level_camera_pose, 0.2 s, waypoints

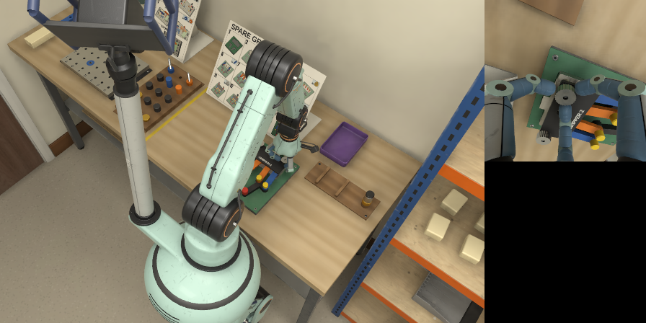R 151 1278 846, 0 100 -1, -76 -1 -65, 29, tips 0 -23 132, 19 11 132, -20 11 132. Base. Camera 1322, 0 83 55, 100 0 0
R538820461500600499424499435029t500500500i500500500m500500500 B500500500

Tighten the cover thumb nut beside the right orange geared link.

R538820461500600499424499435020t500505500i496498500m504498500
